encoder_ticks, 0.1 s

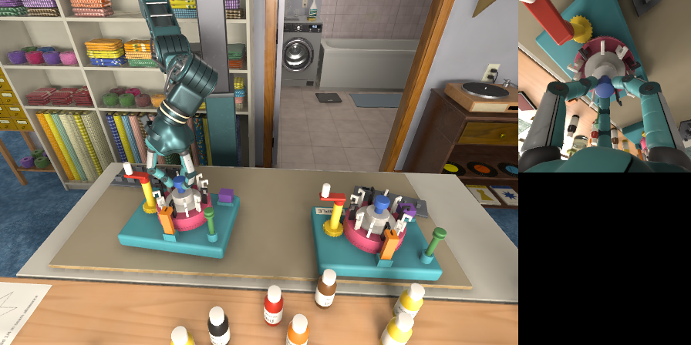R joints -109 57 45 -41 -102 -93, -32 556 155, 0 0 -100, -97 -24 0, 26, tips 0 -21 152, 18 11 152, -18 11 152. Torso joints 754. Base. Camera -168 1089 559, -8 -80 -59, -100 10 0
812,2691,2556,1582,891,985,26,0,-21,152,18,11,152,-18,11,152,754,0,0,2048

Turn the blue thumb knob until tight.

812,2691,2556,1582,895,981,27,0,-22,152,19,10,152,-19,12,152,754,0,0,2048
